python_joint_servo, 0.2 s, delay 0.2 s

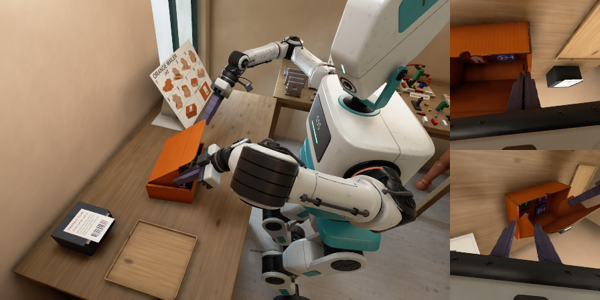R joints 94 69 -90 117 -83 51 61, 499 -178 963, 40 53 -75, 11 78 61, 40. L joints 119 17 -131 120 -135 65 127, 540 81 914, 76 0 -64, -5 100 -6, 2. Torso joints 309. Base. Camera 365 549 1547, 5 -71 -71, -99 -12 6
right.servo_j([1.640, 1.199, -1.570, 2.034, -1.445, 0.898, 1.066])
right.gripper.move(0.040)
left.servo_j([2.082, 0.288, -2.286, 2.102, -2.357, 1.129, 2.211])
left.gripper.move(0.002)
torso.move(0.309)
base.move(0.000, 0.000, 0.000)

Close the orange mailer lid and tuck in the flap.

right.servo_j([1.358, 1.162, -1.370, 1.593, -0.647, 1.077, 0.593])
left.servo_j([2.079, 0.289, -2.287, 2.101, -2.362, 1.128, 2.214])
left.gripper.move(0.000)
